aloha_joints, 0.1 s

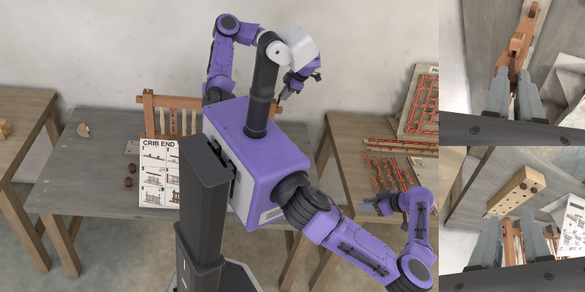R joints 62 63 105 100 -39 -84 -55, 463 -193 252, -16 63 -76, -97 -26 -1, 28. L joints 146 51 37 113 72 113 -22, 431 326 401, -14 31 -94, -49 -85 -21, 13. Torso joints 830. Base. Camera -439 -608 1276, 38 61 -69, 88 -47 7
[2.540, 0.893, 0.638, 1.968, 1.264, 1.981, -0.392, 0.14, 1.089, 1.106, 1.839, 1.740, -0.686, -1.470, -0.958, 0.29, 0.830, 0.000, 0.000, 0.000]

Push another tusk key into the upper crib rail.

[2.536, 0.894, 0.637, 1.967, 1.263, 1.976, -0.389, 0.00, 1.089, 1.106, 1.839, 1.741, -0.686, -1.469, -0.958, 0.29, 0.830, 0.000, 0.000, 0.000]
